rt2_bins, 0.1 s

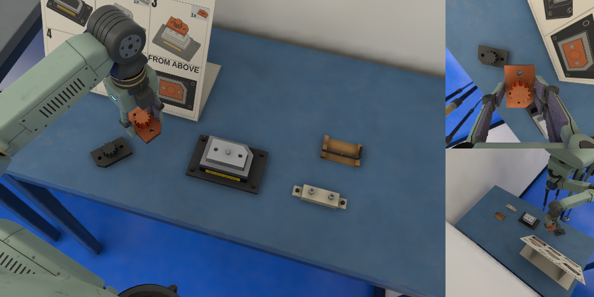R 564 259 115, 0 0 -100, 95 -30 0, 52. Base. Camera 246 -97 796, 44 22 -87, 48 -88 1

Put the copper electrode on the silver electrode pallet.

0 134 109 128 128 128 141 166 128 128 128
